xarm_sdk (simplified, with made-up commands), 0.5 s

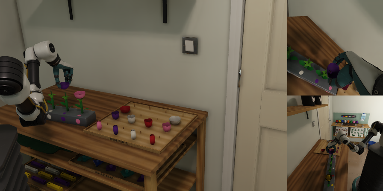R 559 -291 203, -1 -1 -100, 83 -56 0, 50, tips 15 13 125, 24 78 126, 6 79 125, -10 41 60, -21 40 55. Base. Camera -957 -462 693, 92 -14 -37, -17 -98 -5
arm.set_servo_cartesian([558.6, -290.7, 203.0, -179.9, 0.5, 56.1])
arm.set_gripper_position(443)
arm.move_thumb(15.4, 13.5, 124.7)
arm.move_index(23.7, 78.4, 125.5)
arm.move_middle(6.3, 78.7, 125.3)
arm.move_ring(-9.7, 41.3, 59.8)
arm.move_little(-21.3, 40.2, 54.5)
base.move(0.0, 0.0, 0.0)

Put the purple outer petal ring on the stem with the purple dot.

arm.set_servo_cartesian([558.9, -289.8, 195.9, -180.0, 0.4, 56.0])
arm.set_gripper_position(312)
arm.move_thumb(15.8, 19.4, 124.4)
arm.move_index(23.4, 76.5, 125.0)
arm.move_middle(6.2, 76.2, 125.1)
arm.move_ring(-9.8, 41.4, 59.4)
arm.move_little(-21.0, 39.8, 54.9)
base.move(0.1, -0.1, 0.0)
